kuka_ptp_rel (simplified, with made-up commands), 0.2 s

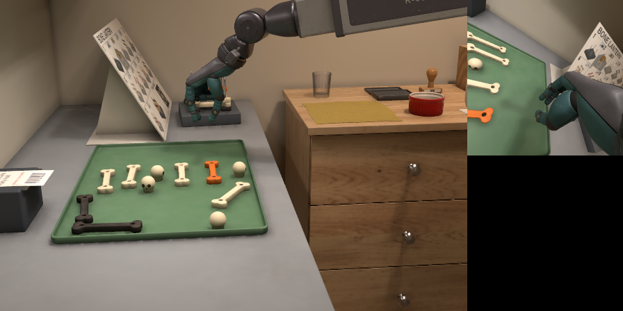R joints -4 80 54 -1 -42 2, 685 62 94, 1 0 -100, 100 5 1, 21, tips 15 30 122, 23 66 123, 6 65 123, -9 32 78, -18 32 70. Torso joints 709. Base. Camera 110 1231 431, 38 -87 -31, -92 -39 -2

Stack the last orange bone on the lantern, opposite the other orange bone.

PTP_REL {A1 -3.89, A2 -1.94, A3 -13.0, A4 4.15, A5 2.07, A6 -6.76}
GRIP(20.6)
